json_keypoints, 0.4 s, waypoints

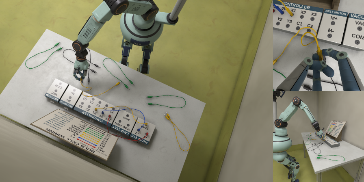R 432 -363 101, 54 3 -84, -48 -81 -33, 18, tips 0 28 101, 14 8 144, -1 -7 133. Base. Camera 938 -116 1531, -31 8 -95, -9 99 11
{"arm": {"points": [367.0, -366.3, 201.9, 440.6, -347.2, 107.1, 422.4, -378.4, 94.4], "thumb": [0.0, 28.0, 101.2], "index": [13.9, 8.1, 143.8], "middle": [-1.0, -7.4, 132.5]}, "base": [0.0, 0.0, 0.000]}

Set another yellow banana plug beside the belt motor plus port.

{"arm": {"points": [377.0, -355.6, 189.5, 468.8, -328.5, 116.2, 459.6, -344.8, 102.4], "thumb": [0.0, 28.0, 100.6], "index": [8.0, 3.8, 140.3], "middle": [1.6, -4.6, 132.5]}}
